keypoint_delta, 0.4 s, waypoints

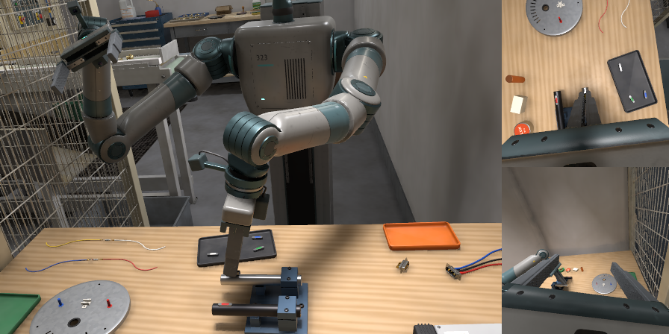R -367 166 891, 18 21 -96, -92 38 -9, 128. L -85 493 627, -24 97 3, 12 0 99, 5. Camera 561, -4 43 90, 100 10 0

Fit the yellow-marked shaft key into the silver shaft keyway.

R501500500501500500500499499 L496504500503501495504500504
